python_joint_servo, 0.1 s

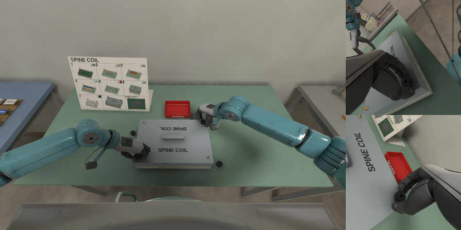R joints 44 39 -65 97 38 -52 27, 481 -148 105, -1 -1 -100, 87 50 -1, 34, tips 15 22 125, 23 71 126, 7 72 125. L joints 28 53 -58 117 68 -53 -34, 307 147 104, 0 1 -100, -14 99 1, 34, tips 15 -22 124, 24 -71 126, 7 -71 125. Torso joints 459. Base. Head 0 53. Camera 101 0 667, 60 0 -80, 0 -100 0
right.servo_j([0.764, 0.688, -1.136, 1.692, 0.666, -0.908, 0.465])
right.gripper.move(0.034)
right.move_thumb(0.015, 0.022, 0.125)
right.move_index(0.023, 0.071, 0.126)
right.move_middle(0.007, 0.072, 0.125)
left.servo_j([0.483, 0.920, -1.012, 2.048, 1.184, -0.928, -0.592])
left.gripper.move(0.034)
left.move_thumb(0.015, -0.022, 0.124)
left.move_index(0.024, -0.071, 0.126)
left.move_middle(0.007, -0.071, 0.125)
torso.move(0.459)
base.move(0.000, 0.000, 0.000)
head.move(0.001, 0.932)

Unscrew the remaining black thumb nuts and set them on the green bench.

right.servo_j([0.655, 0.572, -1.040, 1.751, 0.292, -1.216, 0.967])
right.gripper.move(0.033)
right.move_thumb(0.015, 0.023, 0.125)
left.servo_j([0.646, 0.828, -1.093, 1.875, 1.481, -1.154, -1.122])
left.move_thumb(0.015, -0.023, 0.124)
